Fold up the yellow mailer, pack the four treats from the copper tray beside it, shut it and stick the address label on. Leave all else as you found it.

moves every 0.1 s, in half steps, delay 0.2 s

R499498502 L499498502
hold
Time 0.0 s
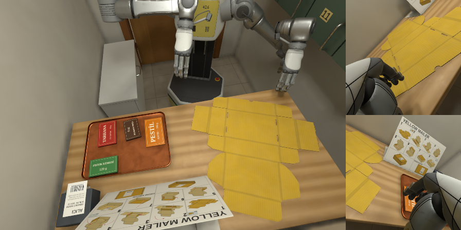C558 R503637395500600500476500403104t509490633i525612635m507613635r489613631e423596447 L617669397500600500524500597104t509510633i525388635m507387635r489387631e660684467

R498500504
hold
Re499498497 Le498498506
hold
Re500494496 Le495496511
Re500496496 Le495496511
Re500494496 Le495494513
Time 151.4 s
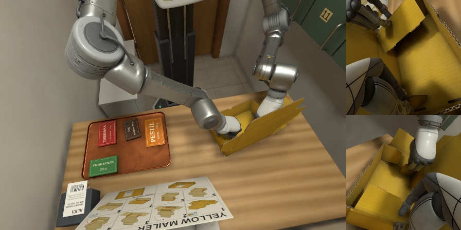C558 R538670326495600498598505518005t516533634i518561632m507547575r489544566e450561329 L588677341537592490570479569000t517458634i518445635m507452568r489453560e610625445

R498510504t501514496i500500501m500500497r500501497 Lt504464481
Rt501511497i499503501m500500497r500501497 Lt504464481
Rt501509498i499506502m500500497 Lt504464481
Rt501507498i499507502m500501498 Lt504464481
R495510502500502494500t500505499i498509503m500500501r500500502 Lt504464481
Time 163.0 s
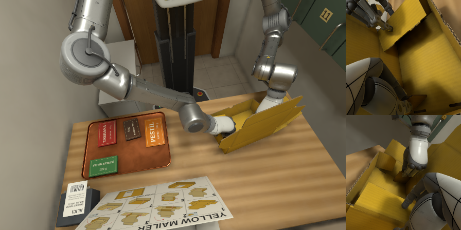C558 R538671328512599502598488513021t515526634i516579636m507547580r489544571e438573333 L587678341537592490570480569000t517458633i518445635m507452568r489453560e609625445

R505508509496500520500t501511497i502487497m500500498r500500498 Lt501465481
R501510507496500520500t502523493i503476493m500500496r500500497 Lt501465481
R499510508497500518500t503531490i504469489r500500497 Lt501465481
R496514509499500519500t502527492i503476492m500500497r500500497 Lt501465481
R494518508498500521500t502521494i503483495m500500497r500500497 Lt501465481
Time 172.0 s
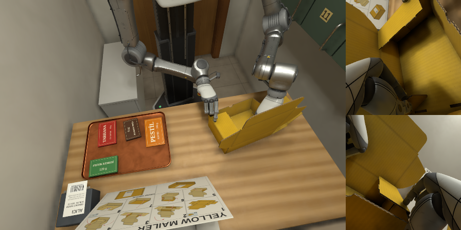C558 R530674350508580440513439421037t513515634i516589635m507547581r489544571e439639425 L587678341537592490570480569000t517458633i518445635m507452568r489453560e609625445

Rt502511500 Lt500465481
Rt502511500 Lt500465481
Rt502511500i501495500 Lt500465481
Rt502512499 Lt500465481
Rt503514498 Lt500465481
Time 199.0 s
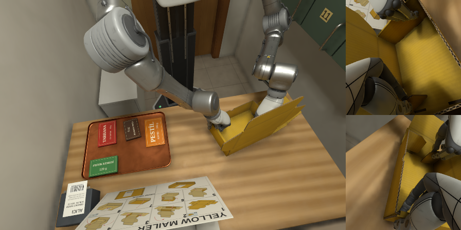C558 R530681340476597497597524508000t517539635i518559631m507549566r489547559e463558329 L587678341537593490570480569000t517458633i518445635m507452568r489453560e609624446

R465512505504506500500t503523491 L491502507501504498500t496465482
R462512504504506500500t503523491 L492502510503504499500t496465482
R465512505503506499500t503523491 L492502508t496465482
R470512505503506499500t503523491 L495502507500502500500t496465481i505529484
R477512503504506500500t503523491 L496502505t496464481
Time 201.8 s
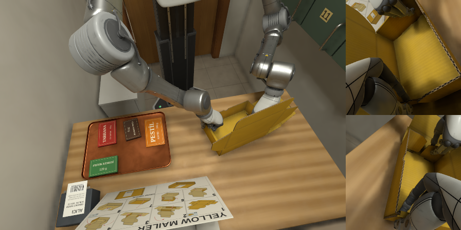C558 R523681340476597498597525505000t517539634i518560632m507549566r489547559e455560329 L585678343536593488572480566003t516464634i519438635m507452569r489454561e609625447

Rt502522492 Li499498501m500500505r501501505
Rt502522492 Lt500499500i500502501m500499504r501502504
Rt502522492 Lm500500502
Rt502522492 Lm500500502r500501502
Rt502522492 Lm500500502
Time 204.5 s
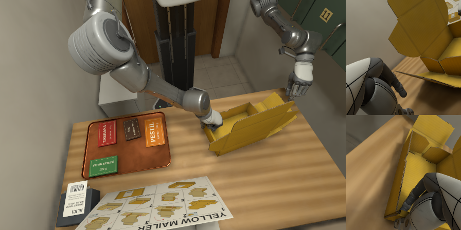C558 R523681340476597499597524504000t517540634i518560632m507549566r489547559e455560329 L617671368494595471517530594012t515469634i517429635m507453580r489457571e604625490

Rt502522491
Rt502522491
Rt502522492
Rt502522492 L496498500
Rt502522492 L494496500
Rt502522492
Rt502522492 L496496500
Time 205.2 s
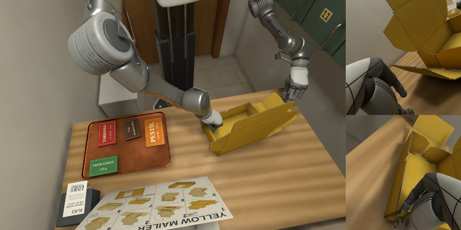C558 R523681340476597499597524504000t517539634i518560632m507549566r489547559e455560329 L617672368494595470516531594012t515469634i517429635m507453580r489457571e603626490

Rt502522492
Rt502522492
Rt502522492 L494500500
R492514503t502522491 L467502491500506500500
R492516503t502522491 L440502484500514500500
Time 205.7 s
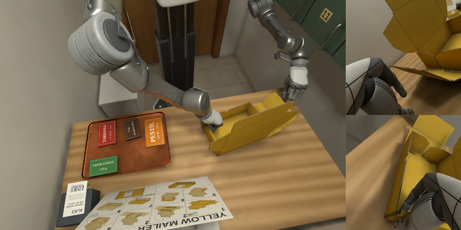C558 R523681340476597499597524504000t517540634i518560632m507549566r489547559e455560329 L617672368494595470516531594012t515469634i517429635m507453580r489457571e603626490

R492518503t502522491 L429486477498524499500
R492520503t502522491 L434470475496532500500
Rt502522491 L440464473495538502500e555478466
Rt503523491 L440470473497540503500
Rt503523491 L439478470497540503500
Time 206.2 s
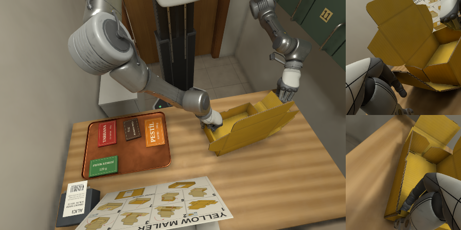C558 R523681340476597498597524504000t517539634i518560631m507549565r489547559e455560329 L602669364489595470534532588012t515469634i517429635m507453580r489457571e608624485

Rt503523492 L439488470497540503500
Rt503523492 L448496474496538505500
R492518503t503523491 L459502479498536506500
Rt503523491 L469508485498530506500
Rt503523491 L479514489498522504500i499500500
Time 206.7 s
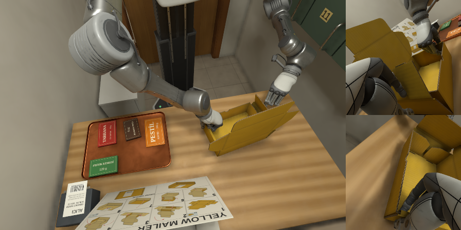C558 R523681340476597498597524504000t517539634i518560631m507549565r489547559e455560329 L587666357476593472561536570012t515469634i517429635m507453580r489457571e619619472

Rt503523491 L483518493499516502500
Rt503523491 L485518494503514499500
Rt503523491 L487516495504510495500
Rt503523491 L489510495508508492500i499498501
Rt503523491 L496498500508506492500i499497501
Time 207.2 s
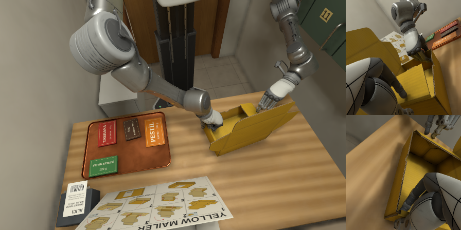C558 R523681341475597498597525505000t517539634i518559631m507549565r489547559e455560329 L583669354471593476572538559011t515469634i516431635m507453580r489457571e621618464

Rt503523491 L500486500505504493500
Rt503523491 L494490498i499497501
Rt503523491 L485500494
Rt503523491 L483510495503500499500
Rt503523491 L484516496503500497500
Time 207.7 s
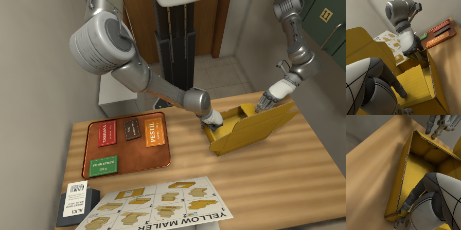C558 R523681341475597498597525505000t517539634i518560631m507549565r489547559e455560329 L582667354474595481575533557011t515469634i516431635m507453580r489457571e623617461

Rt503523491 L489518495506502492500i500497501
Rt503523491 L493518495507504488500
Rt503523491 L495518496510504487500i500498500
Rt503523491 L494518498510504487500
Rt503523491 L492518494514506482500
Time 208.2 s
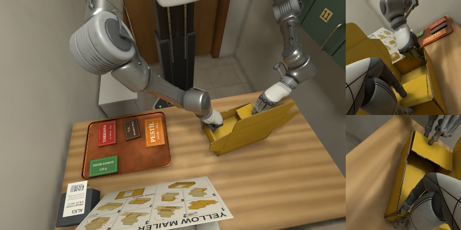C558 R523681341475597498597525505000t517539634i518560631m507549565r489547559e455560329 L580671353478596485578526556013t515469634i516428636m507453580r489457571e622617457

Rt503523491 L490518494517508475500i500501500
Rt503523491 L489518491519510469500i500502499
Rt503523491 L488518493521508465500
Rt503523491 L489518495521500465500i500502499
Rt503523491 L492520499520496467500t500498500
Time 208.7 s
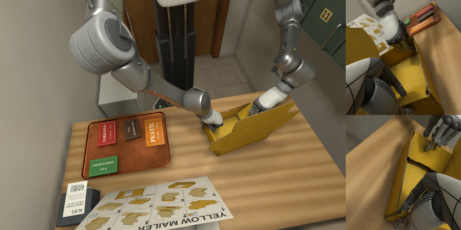C558 R523681341475597498597525505000t517539634i518560631m507549565r489547559e455560329 L578676352498600499585502552014t515470634i516428635m507453580r489457571e621616446

Rt503523491 L491514501522496468500t501493498i501505499m500500499r500500499
Rt503523491 L494508500519498469500t501487497i501510498m500500497r500500497
Rt503523491 L494502498513500479500t502483495i502514496m500500496
Rt503523491 Lt501484496r500500497
Rt503523491 L496498500501500498500t501487497i501509498m500500497r500500497
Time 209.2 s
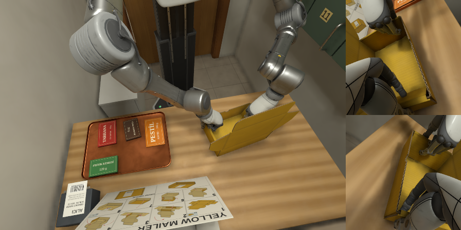C558 R523681341475597498597525505000t517539634i518560631m507549565r489547559e455560329 L578679353526595517580469551011t515469634i517431635m507453578r489457570e617616435

Rt503523491 Lt501488497i501507498m500500497r500500497
Rt503523491 Lt501490498i501506499m500500497r500500497
Rt503523491 Lt501488497i501507498m500500497r500499497
Rt503523491 L500500500501500498500t502477492i503517494m500500497
Rt503523491 L502500501502500496500t504466486i505528488r500499498
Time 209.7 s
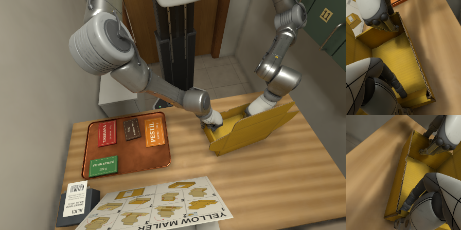C558 R523681341475597498597525505000t517539634i518560631m507549565r489547559e455560329 L578679353527595518580467551010t515468634i517432635m507453573r489457565e617616435

Rt503523491 L502502501t504466485i505529487m500499497r500499498
Rt503523491 L502502501t504466486i505530487
Rt502523491 L504502502t504467486m500499498r500499498
Rt503523491 Lt503469487i505526488m500499499r500499499
Rt503523491 Lt503469486i503519491r500499499
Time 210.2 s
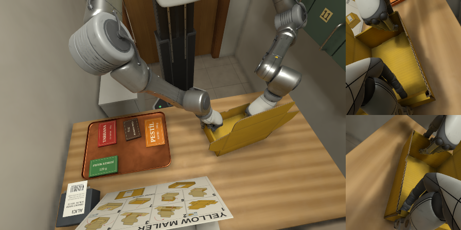C558 R523681340475597498597525505000t517539634i518560631m507549565r489547559e455560329 L579679353528594518579466551001t516463633i518439633m507452569r489455562e617616435

Rt503523491 L497500501t503469486
Rt503523491 Lt503468486
Rt503523491 Lt503469486
Rt503523491 Lt503469486
Rt503523491 L498500499t503469486
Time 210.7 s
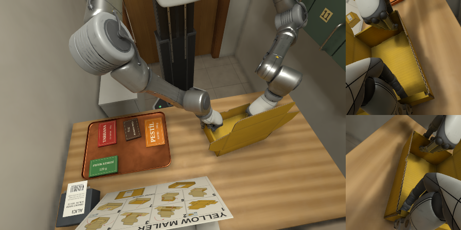C558 R523681340475597498597525505000t517539634i518560631m507549565r489547559e455560329 L579679353528594518580466550000t517462633i518441632m507451568r489454561e617615435

Rt503523491 Lt503469485
Rt503523491 Lt503469485
Rt503523491 L500500500500498500500t503472487i504518492
Rt503523491 L502500501493498512500t502475490i503515494e500508522
Rt503523491 L503500503484498524500t502477491i502513495
Rt503523491 L503498503478500532500t502479492i502512496
Rt503523491 L502498505477500534500t501480492i501511495
Rt503523491 L503500503477500534500t501481493i502511496
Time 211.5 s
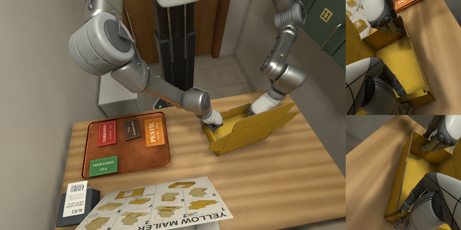C558 R523681341475597498597525505000t517539634i518560631m507549565r489547559e455560329 L580679353514599510583483553000t517461633i518440633m507451568r489454561e619617442

Rt503523491 L503500503477498534500t501482493
Rt503523491 L501500503477498534500t501483494
Rt503523491 L501504503477500534500t501484494
Rt503523491 L500506504478500532500t501484494
Rt503523491 L499510502482498527500t501485494
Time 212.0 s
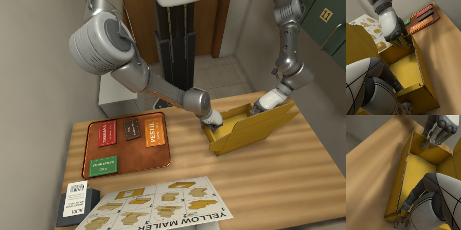C558 R523681341475597498597525504000t517539634i518560631m507549565r489547559e455560329 L580679353484598490583519553000t517460632i518439634m507451568r489454561e621617453

Rt503523491 L496512500t500485495
Rt503523491 L494512500500500500500t500486495
Rt503523491 L490514498510500487500t500487496
Rt503523491 L489516495516500476500t500487496
Rt503523491 L489520495518500473500t501487496i502514494
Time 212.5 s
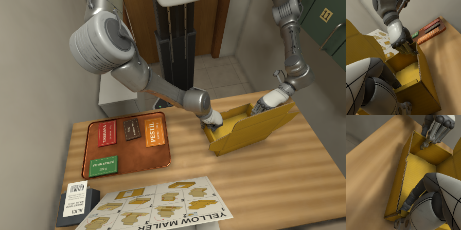C558 R523681341475597498597525504000t517539634i518560631m507549565r489547559e455560329 L581679354477596485581528552000t517458631i518438634m507451567r489454561e621618455

Rt503523491 L491524496520500472500t501487495
Rt503523491 L490528498520500472500t501486495
Rt502523491 L492530499520500472500t501486495i502512495
Rt502523491 L496532500520500472500t501485495
Rt502523491 L497534501520500473500t501484495
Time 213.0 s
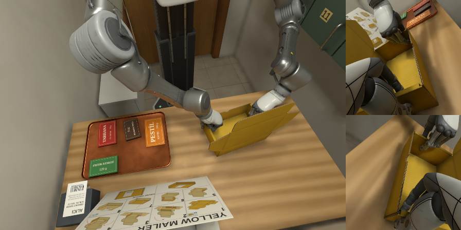C558 R523681341475597498597525505000t517539634i518560631m507550565r489547559e456560329 L580680353501600500584499554000t517461632i518441632m507451564r489454561e621616447

Rt502523491 L499534502515498480500t501484494i501510496
Rt502523491 L500530504512498486500t501483494
Rt502523491 L500518504511500489500t502482494
Rt502523491 L500508504509500493500t502482494
Rt502523491 L500506504t501482494
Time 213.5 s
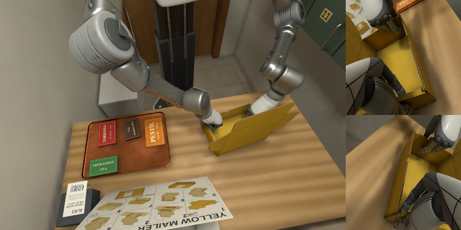C558 R523681341475597498597525505000t517539634i518560631m507550565r489547559e456560329 L579682352519598511582479553000t516463633i519443631m507451565r489454560e618616440

Rt503523491 Lt501482494
Rt503523491 Lt501482494
Rt503523491 Lt501482494
Rt503523491 Lt501482494
R491514501503500499500t503523491 L498506506502498501500t501482494
R489510500503498499500t503523491 L494504508502496501500t501482494
R487506499503496499500t502523491 L490502513502494501500t501482494
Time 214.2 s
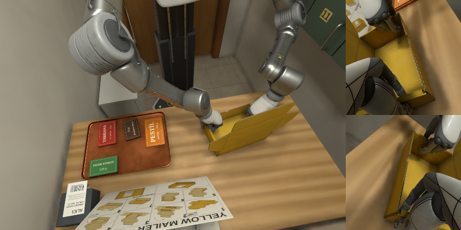C558 R523681341475597498597525505000t517539634i518560631m507550565r489547559e455560329 L579682353520597513582477553000t516463634i519442632m507451566r489454560e618616439

R486506498503496499500t502522492 L487502516500494500500t501482494
R486506498503496499500t502522492 L488502514500494500500t501482493
R487506499t502522492 L491502511t501483493
Rt502522492 Lt501483493
Rt502522492 L498502504502498501500t501483493
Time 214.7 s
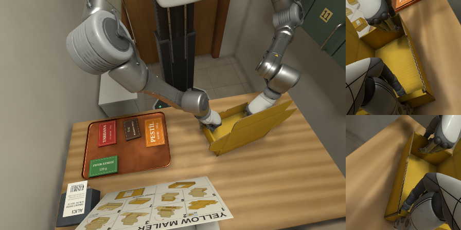C558 R521681340475597497596525510000t517540634i518560632m507550566r489547560e455558328 L577681355519597513579477556000t516462633i518442632m507451566r489454560e617618442

Rt502522492 Lt501483494
Rt502522492 Lt501483494
Rt502517494i501495498m500499501 Lt501487496i501507498m500500501
R495506502501508498500t500506498i500498499m500500501 Lt500496499i500502499
R496506500502514496500t500499500i500501500 L498502504499500502500t500501500i500499500
R494504500 L498500504
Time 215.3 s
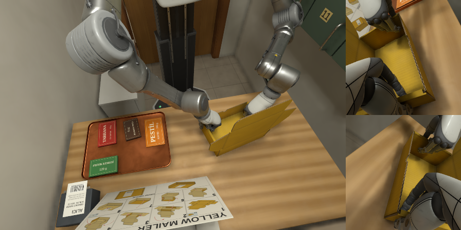C558 R521681340475597497597525508000t517539635i518560632m507550566r489547560e454559328 L577681355519597514579477557001t516463634i518442632m507451566r489454560e617618442

R493498501502506494500t500501500 L501496503497500503500i500499500
R493492501503504488500t500501499i500502500 L503488503494498508500t500500499i500499500
R493480501503502482500t500498499i500505501m500499501r500499501 L503476503489498515500t500503500i500497500
R491458501502502475500t499492499i499512502m500500502r500498503 L502456505486500518500t498508500i499491501m500502503r500501503
R490440503501502472500t498486500i499517503m500497508r500498506 L504438506483498521500t498512501i498483503m500501504r500501506
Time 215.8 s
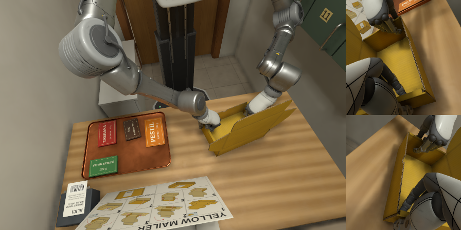C558 R521679340483598499598517504004t516537634i518564632m507550567r489547561e444562329 L577679356512599510580484558004t516465633i518439632m507451567r489454560e619618446

R484426502501504472500t498486500i499518502m499498509r500499506 L506426511483490521500t498512501i498483503m500501508r500501506
R477424503501510477500i499511501m499500506r500499506 L510424517483482519500m499501508r500501506e513496557
R473442502501520483500m500500506r500499505 L514438523488474514500m499501508r500501505e500506563
R472464499499530491500 L517456527492468510500r500501504
R474480496500536496500i500499500 L517468527493464506500
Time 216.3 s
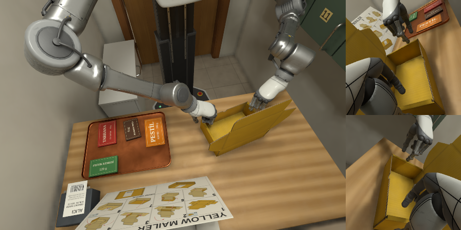C558 R517662340503600500600497496029t514521634i517584635m507548577r489544569e419563335 L579662358496600496573506568026t514479634i516419636m507453577r489456569e623616460

R474484494499536497500i500498500m500500501 L518474525495464502500
R474488496499536497500i500497500 L518476525495466502500
R474490496498536499500e467520523 L517478527495466502500
R474492496498536499500 L517480527495464502500
R476490496500536500500 L517480527496464500500
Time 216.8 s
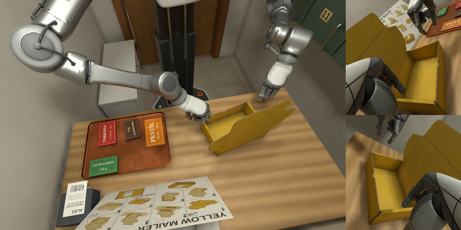C558 R511658339505600498593494464028t514520634i516582635m507547580r489544571e406570342 L583655364495599489548512587027t514479634i516419636m506454580r489456571e617621475

R477490497500536500500 L517480527496466500500
R477492497497536501500 L515480526494466500500
R476494496497536501500 L516480524494464500500
R476492496498536499500 L518480525495464502500
R476492495499536502500e494516510 L517480527495464502500
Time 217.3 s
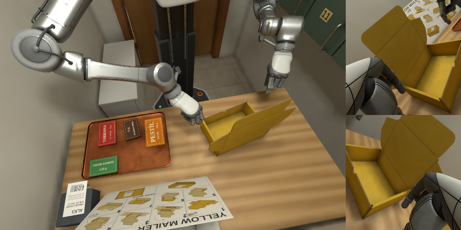C558 R504656337504600496577494436028t514520634i516581635m507547580r489544571e400575348 L588649370498598483519517597027t514479634i516419636m506454580r489456571e604626487

R478492495499534502500e502512505 L515482526496468500500
R487494499497522501500 L510490517498478499500
hold
hold
hold
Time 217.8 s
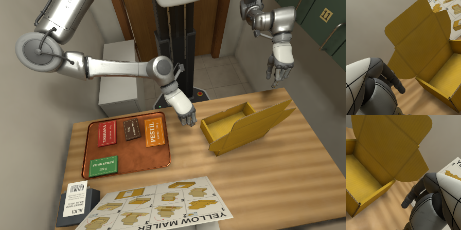C558 R500654336503600494560494420028t514520634i516581635m507547580r489544571e399578350 L592646375500598480496520598027t514479634i516419636m506454580r489456571e592630492

hold
R499498502
R501498503 L500498504
hold
hold
hold
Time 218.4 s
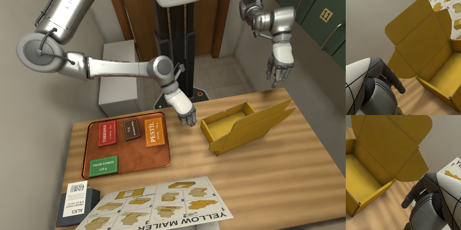C558 R500654336503600494560494420028t514520634i516581635m507547580r489544571e400578350 L592646375501598480496520598027t514479634i516419636m506454580r489456571e592630492

Re495516511
Re485548537
R500500504e478572558
Re482582570
Re489584575
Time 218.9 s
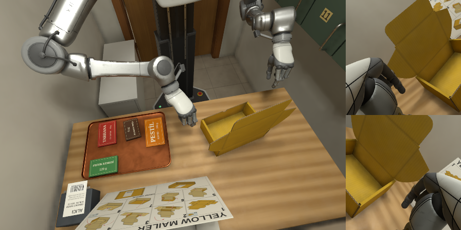C558 R500654336503600495560494420028t514520634i516581635m507547580r489544571e397586356 L592646375501598480497520598027t514479634i516419636m506454580r489456571e592630492

Re498586579
Re506588585
Re515588589
R499498502e527588591
Re538586596
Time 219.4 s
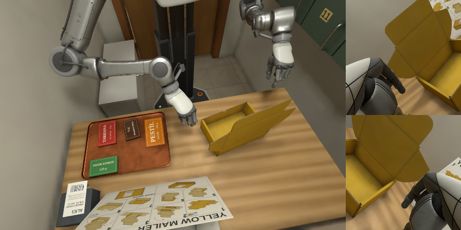C558 R500654336503600495560494420028t514520634i516581635m507547580r489544571e397608377 L592646375501598480497520598027t514479634i516419636m506454580r489456571e592630492

Re552582599
Re566578598
Re577572597
Re590564596
Re596552592
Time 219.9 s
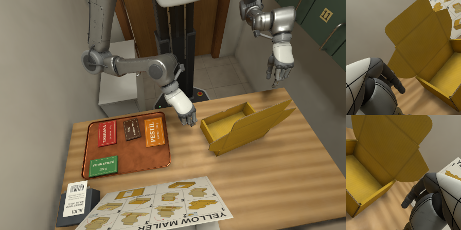C558 R500654336503600495560494420028t514520634i516581635m507547580r489544571e410628402 L592646375501598480497520598027t514479634i516419636m506454580r489456571e592630492

Re573532560
hold
R500498500
R500498500500500500500
R499498502
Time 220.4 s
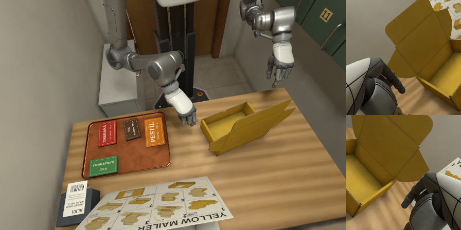C558 R500654336503600495560494420028t514520634i516581635m507547580r489544571e424636415 L592646375501598480496520598027t514479634i516419636m506454580r489456571e592630492

R494500504500504500500
R476502505500518500500
R458502507499532497500
R449502507499538497500
R449504507501538498500
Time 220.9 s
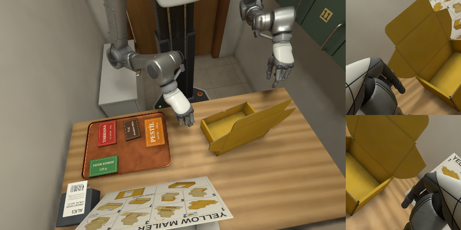C558 R496655337503600494550494414028t514520634i516581635m507547580r489544571e425636420 L592646375501598480497520598027t514479634i516419636m506454580r489456571e592630492

R449506507501538498500
R449506507501538498500e502500538
R450504505498538499500e489496526
R448504505498538499500e494498526
R449506507501538498500e493498523
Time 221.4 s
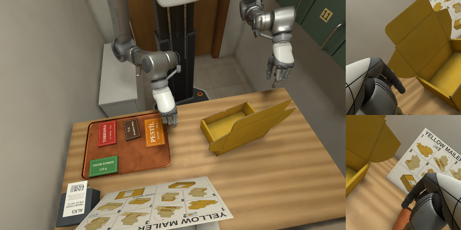C558 R483656338504600494518493402028t514520634i516581635m507547580r489544571e426637431 L592646375501598480496520598027t514479634i516419636m506454580r489456571e592630492

R449506507501538498500e491496518
R450504505500538500500e502498520
R449504507500538500500e512500524
R451504508501538498500e502500516
R452506506499536497500e494498508
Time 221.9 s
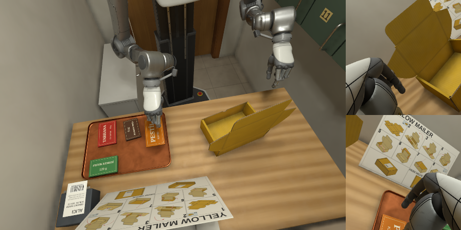C558 R470658340503600493483493402028t514520634i516581635m507547580r489544571e426636438 L592646375501598480497520598027t514479634i516419636m506454580r489456571e592630492

R450506505501536498500e499500508
R449504507501538498500e497498503
R451504508500538500500e494498500
R452504506500538500500e498500499
R452504506501538498500e497500497
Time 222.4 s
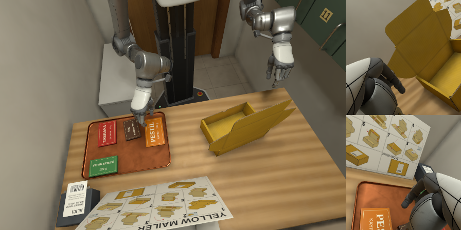C558 R457659341503600492451494413028t514520634i516581635m507547580r489544571e424636440 L592646375501598480497520598027t514479634i516419636m506454580r489456571e592630492

R452504506501538498500e494500493
R450506505501536498500e503502497
R452508506501536498500e512504498
R454510507501538498500e503502493
R456512508500538500500e496500488
